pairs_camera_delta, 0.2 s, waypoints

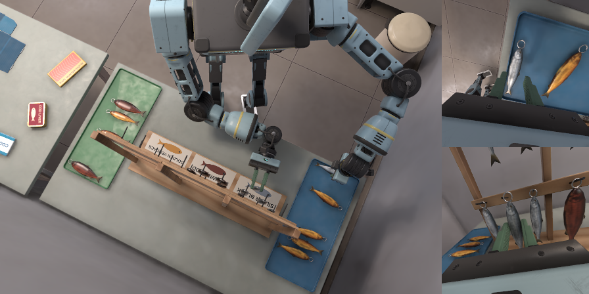R 137 153 1300, -30 94 -18, -95 -29 6, 25. L 469 99 1401, 0 16 99, -43 89 -15, 36. Base. Camera 1447, 0 -19 -98

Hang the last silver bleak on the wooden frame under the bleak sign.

R: position x=+9 y=+14 z=-3 rotation rx=-0.1 ry=+0.0 rz=+0.0 grip=-2 | L: position x=+4 y=+6 z=+16 rotation rx=+0.0 ry=+0.1 rz=+0.7 | base forward=+0 left=+0 turn_left=+0.0
